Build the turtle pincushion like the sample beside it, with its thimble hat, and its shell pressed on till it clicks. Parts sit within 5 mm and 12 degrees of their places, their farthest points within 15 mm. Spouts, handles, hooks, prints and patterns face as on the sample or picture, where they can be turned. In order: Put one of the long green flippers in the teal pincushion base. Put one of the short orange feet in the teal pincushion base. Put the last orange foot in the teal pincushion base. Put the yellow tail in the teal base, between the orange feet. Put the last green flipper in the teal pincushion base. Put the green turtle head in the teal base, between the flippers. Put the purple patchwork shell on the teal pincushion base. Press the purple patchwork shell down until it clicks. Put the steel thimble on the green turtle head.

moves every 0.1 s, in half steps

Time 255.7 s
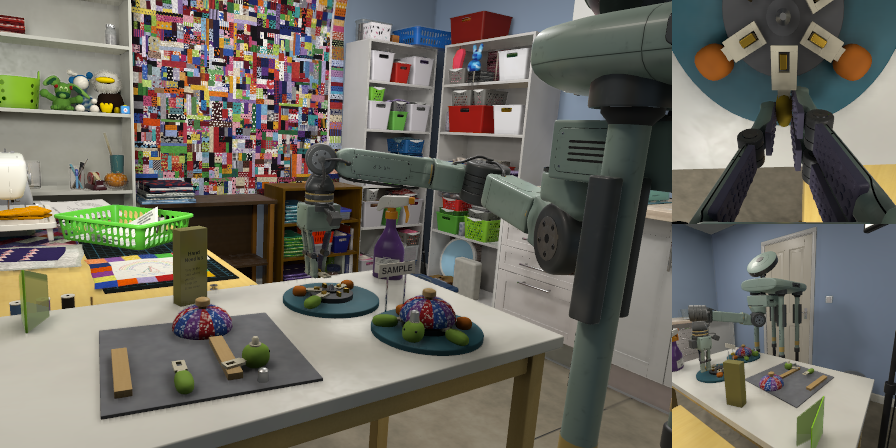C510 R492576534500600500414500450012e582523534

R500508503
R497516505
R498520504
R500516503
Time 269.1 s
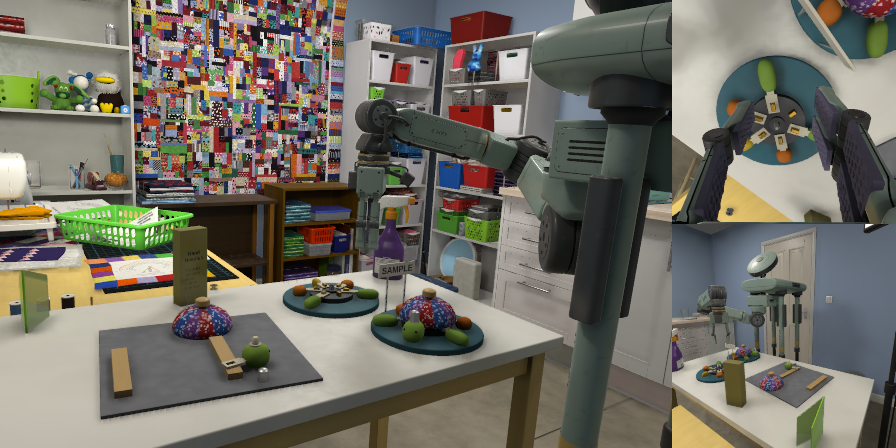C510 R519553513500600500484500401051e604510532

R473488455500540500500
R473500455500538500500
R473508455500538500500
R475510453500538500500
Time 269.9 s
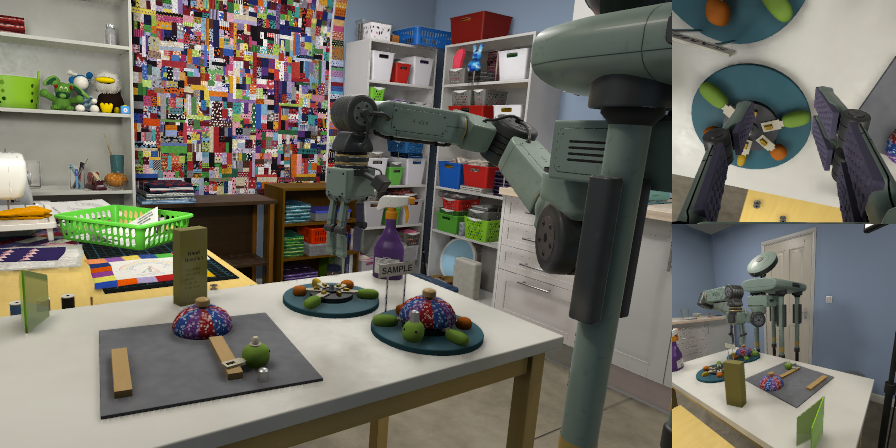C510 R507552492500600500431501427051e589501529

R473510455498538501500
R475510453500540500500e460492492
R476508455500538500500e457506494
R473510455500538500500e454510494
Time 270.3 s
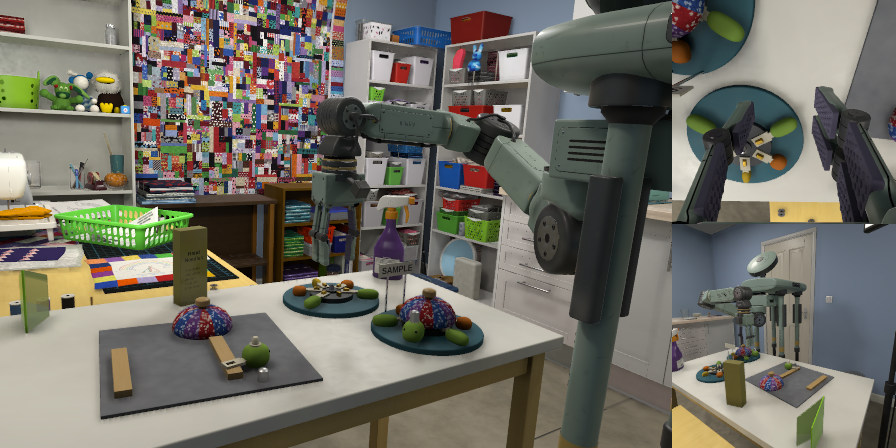C510 R502554483500600500414501449051e580501528

R473510455498538501500e454508491
R473508455501538502500e451512491
R473508455501540502500e450514489
R473510455500540500500
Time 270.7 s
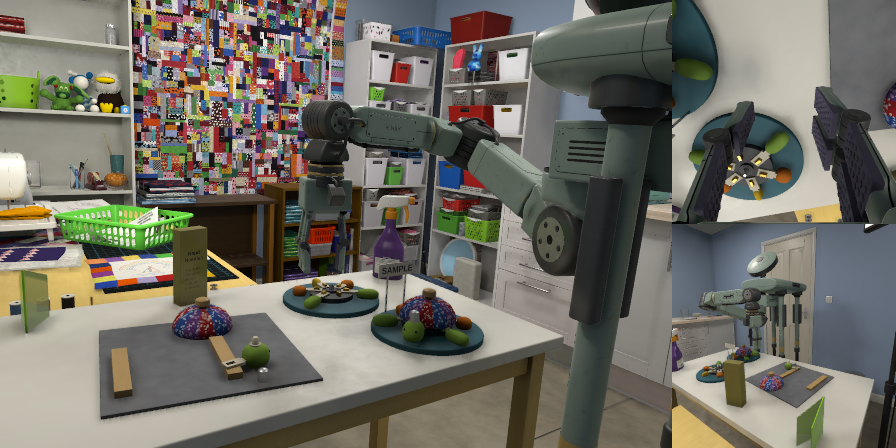C510 R496556473500600501403500475051e569503525

R476510455498538501500e458498483
R476508455498538501500e455512486
R473510455498538501500e452514482
R473510455500538500500e455502477
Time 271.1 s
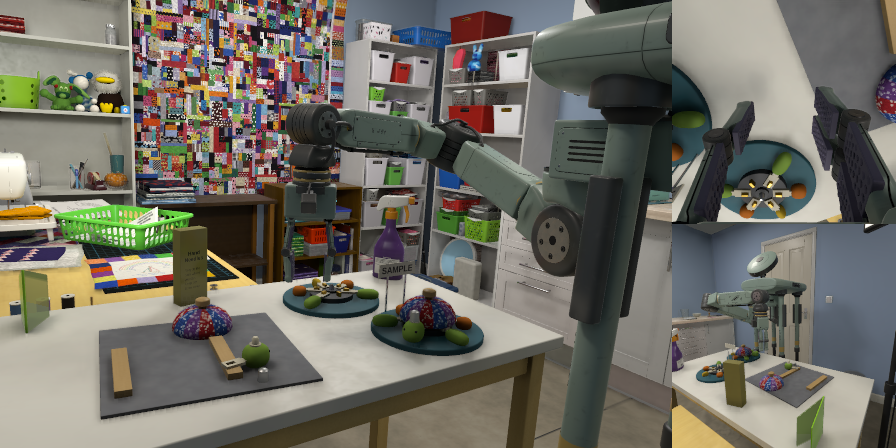C510 R491558465500600500400500499051e560504522

R475508453500538500500
R475508453500538500500e458496475
R473510455501538502500e453514477
R473510455501538502500e454520478
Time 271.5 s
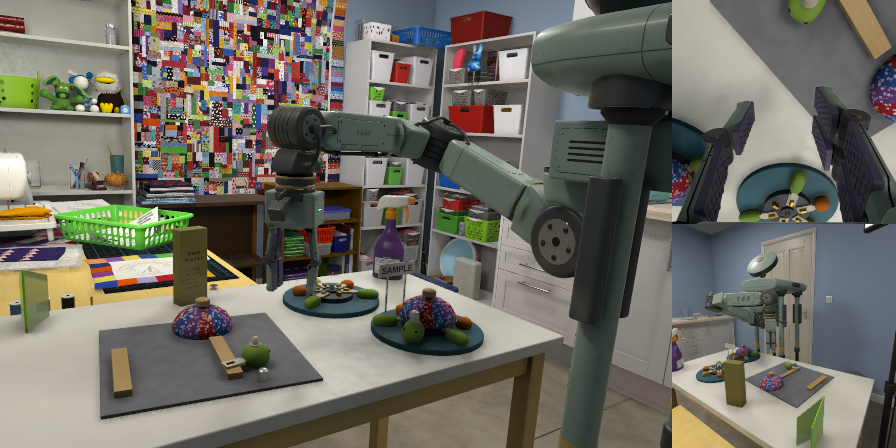C510 R485560455501600501405500530051e550504517

R475510453498538501500e460506473
R475508453498538501500
R475510453498538501500
R473510455500538500500
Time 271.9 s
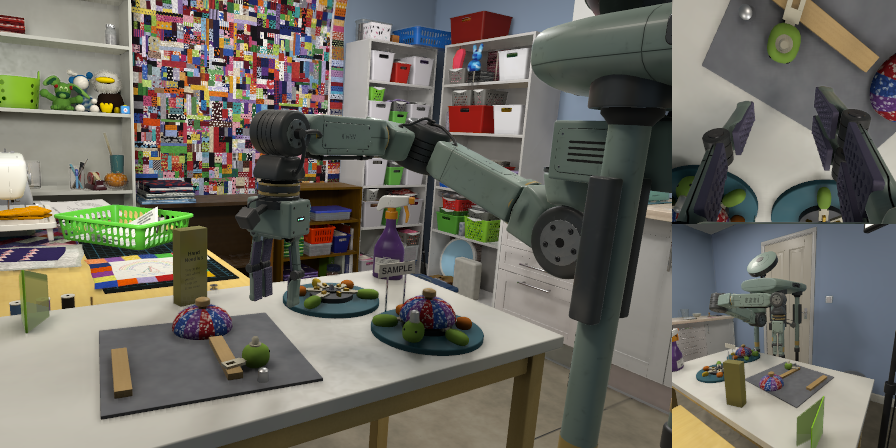C510 R480562446500600500414500552051e542504510

R473514455500538500500
R478516461501534502500
R482518468500528503500
R489514480498516501500
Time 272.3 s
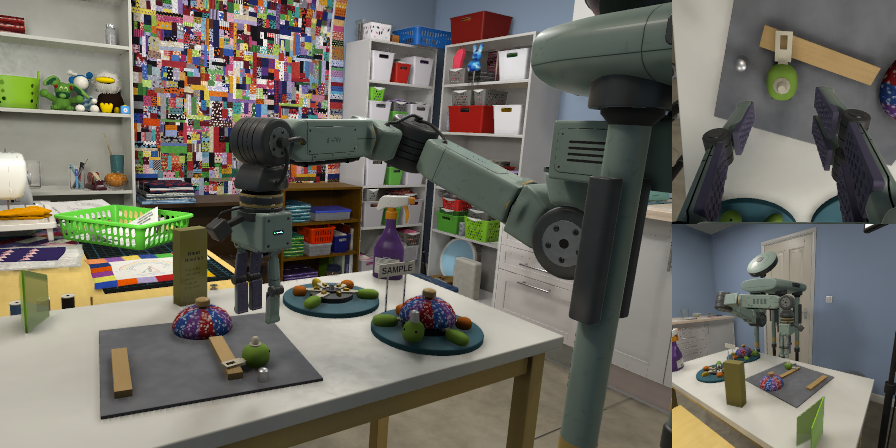C510 R475566437500600501432500573051e535503504

R495508491
R499502498500502500500
hold
hold
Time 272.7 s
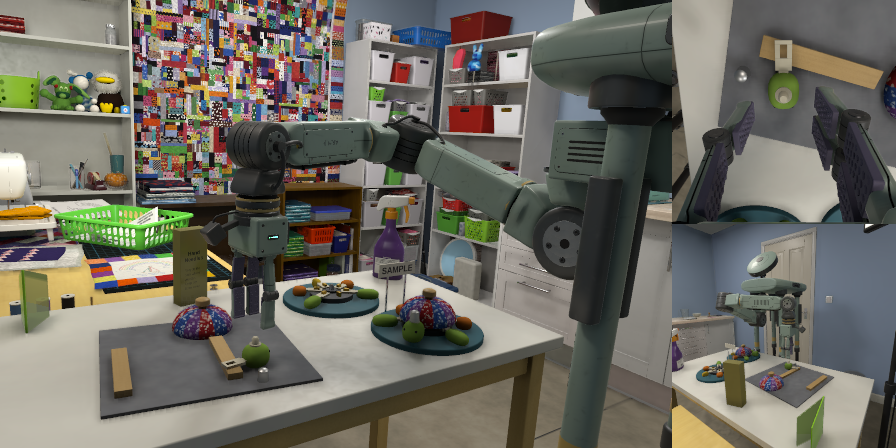C510 R474567436500600500434500576051e534504503

R503518503
R507536505
R507550505
R505550503
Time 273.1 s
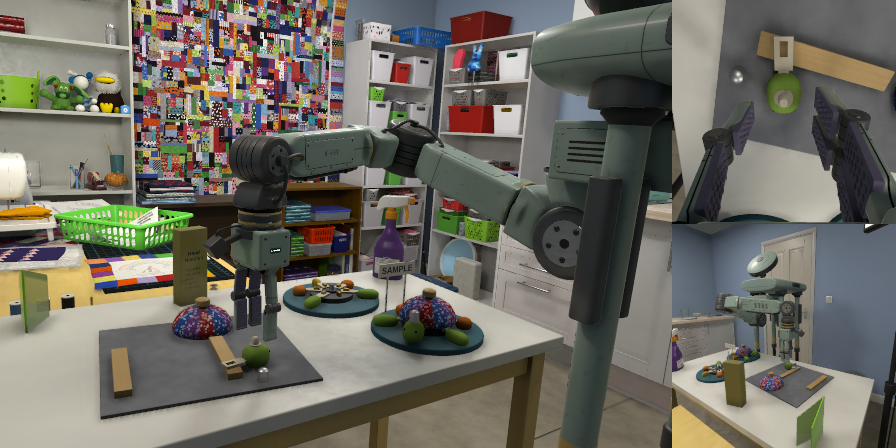C510 R475572436500600500434500576051e534506504

R501550502
R500546500
R500534500
R500520500
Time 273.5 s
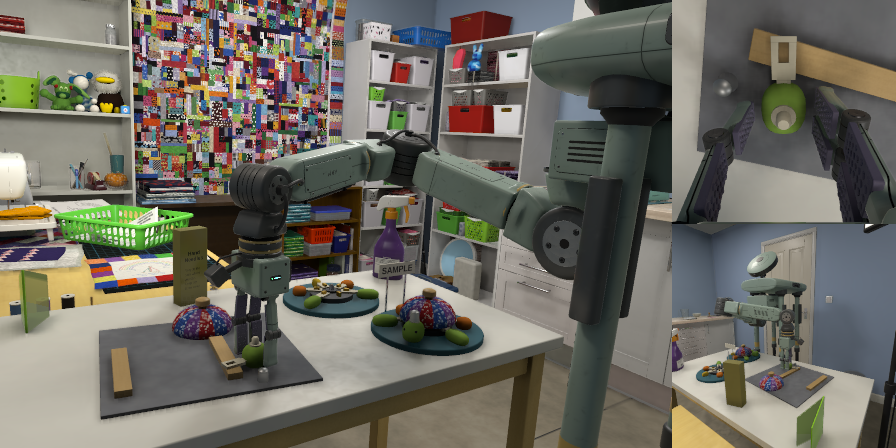C510 R475582437501600500434500575051e533511505

hold
hold
R500500500
R500500500500500500474
hold
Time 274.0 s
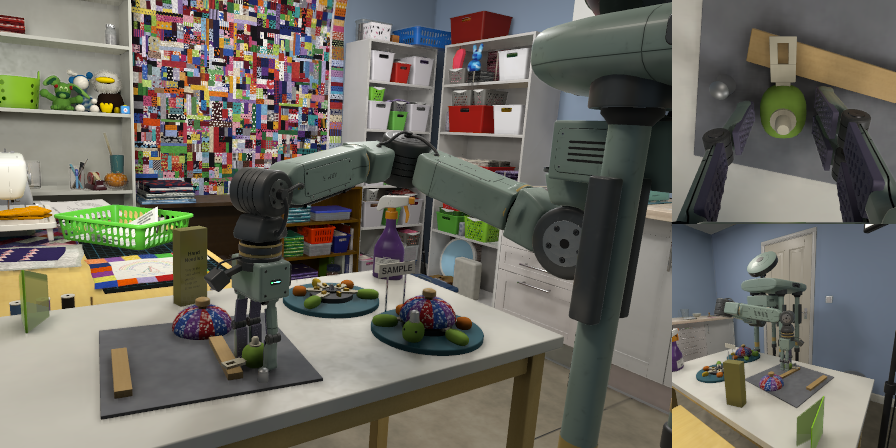C510 R475583437500600500434500575050e533511505

hold
hold
hold
hold
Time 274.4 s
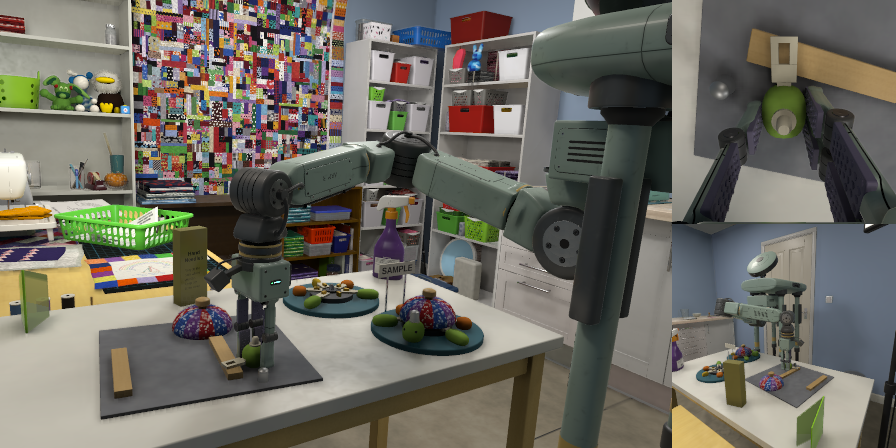C510 R475583437500600500434500575033e533511505

hold
hold
hold
hold
